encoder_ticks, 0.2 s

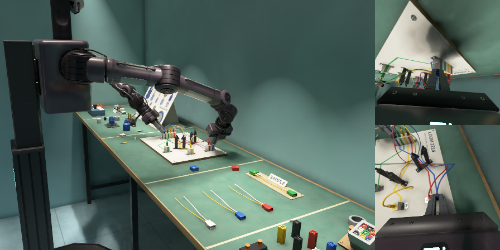R joints 83 18 -118 34 -40 52 45, 677 -148 58, 6 60 -80, 99 -12 -1, 7. L joints 84 58 -118 106 -13 -8 82, 546 142 58, 51 -50 -70, 71 71 0, 7. Torso joints 729. Base. Camera -163 -1378 526, 48 84 -25, 87 -49 2
2996,2258,702,2432,1594,2638,2558,7,3008,2709,705,3249,1905,1957,2980,7,729,0,0,2048

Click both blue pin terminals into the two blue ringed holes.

3006,2267,706,2456,1580,2621,2558,0,3017,2711,709,3257,1884,1952,2988,0,729,0,0,2048
